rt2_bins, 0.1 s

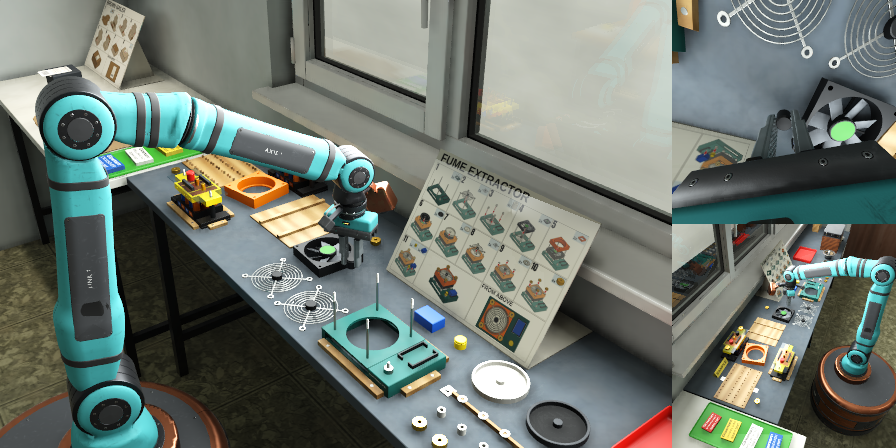R 626 56 44, 0 0 -100, -72 69 0, 20. Base. Camera 180 -1197 894, 27 83 -49, 95 -32 -2

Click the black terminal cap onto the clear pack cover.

0 117 145 137 128 128 128 255 128 128 128
